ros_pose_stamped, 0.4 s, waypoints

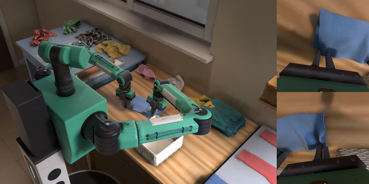R 515 -77 26, -23 8 -97, 12 -99 -11, 4. L 464 97 16, 1 -3 -100, 29 -96 4, 18. Base. Camera -335 -861 1114, 54 57 -62, 73 -69 0
right_pose: {position: {x: 0.5153, y: -0.0774, z: 0.0258}, orientation: {x: -0.991, y: -0.064, z: 0.112, w: 0.047}}
right_gripper: {position: 0.0039}
left_pose: {position: {x: 0.4640, y: 0.0973, z: 0.0164}, orientation: {x: 0.989, y: 0.146, z: 0.002, w: 0.018}}
left_gripper: {position: 0.0182}
base: {forward: 0.0000, left: 0.0000, turn_left: 0.000}

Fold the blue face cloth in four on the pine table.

right_pose: {position: {x: 0.5158, y: -0.0764, z: 0.0261}, orientation: {x: -0.990, y: -0.065, z: 0.113, w: 0.046}}
right_gripper: {position: 0.0031}
left_pose: {position: {x: 0.4636, y: 0.0984, z: 0.0118}, orientation: {x: 0.990, y: 0.143, z: 0.001, w: 0.017}}
left_gripper: {position: 0.0052}
